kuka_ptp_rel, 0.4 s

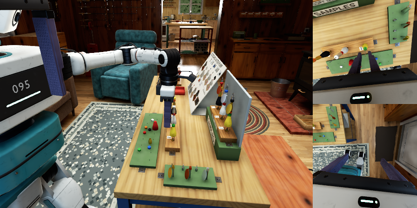R joints 154 33 -114 91 142 -104 53, 359 -169 1199, 0 0 -100, 0 -100 0, 128. L joints 88 61 -81 103 91 -98 50, 453 322 908, 0 0 -100, 14 -99 0, 26. Torso joints 304. Base. Camera 606 -350 1318, -26 86 -43, 96 29 0

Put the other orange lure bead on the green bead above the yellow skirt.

L: PTP_REL {A1 -4.42, A2 16.17, A3 0.53, A4 14.67, A5 -0.43, A6 3.92, A7 -2.79}
L: GRIP(22.1)
